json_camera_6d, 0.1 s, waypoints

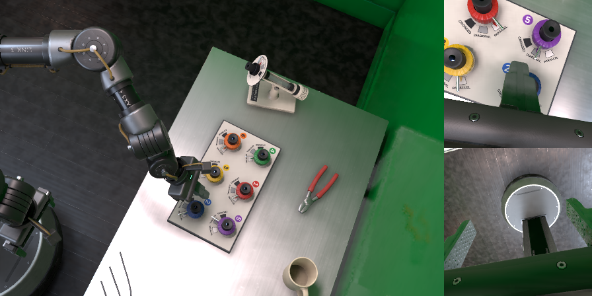R -407 174 1181, -10 37 92, -39 84 -38, 110. L -49 125 1471, 48 47 74, -28 88 -38, 0. Camera 1521, 10 -37 -92
{"right": {"position": [-0.407, 0.174, 1.181], "rotation": [0.915, 0.399, -0.064, -0.392, 0.839, -0.377], "gripper": 0.110}, "left": {"position": [-0.049, 0.125, 1.471], "rotation": [0.832, 0.028, -0.554, -0.283, 0.880, -0.381], "gripper": 0.000}}

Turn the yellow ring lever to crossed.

{"right": {"position": [-0.407, 0.173, 1.181], "rotation": [0.915, 0.399, -0.064, -0.392, 0.839, -0.378], "gripper": 0.110}, "left": {"position": [-0.066, 0.069, 1.508], "rotation": [0.853, -0.035, -0.521, -0.196, 0.903, -0.383], "gripper": 0.000}}
